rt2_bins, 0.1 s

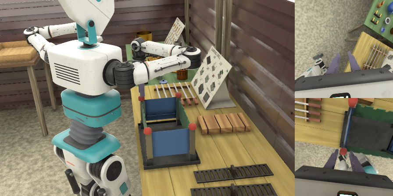R 316 -77 221, 0 1 -100, -68 -74 0, 46. L 406 341 273, 24 0 -97, 95 -20 24, 34. Base. Camera -834 -1138 920, 68 60 -43, 64 -76 -6

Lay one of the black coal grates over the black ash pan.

0 130 116 132 128 128 148 187 128 128 128 128 128 128 188 128 128 128
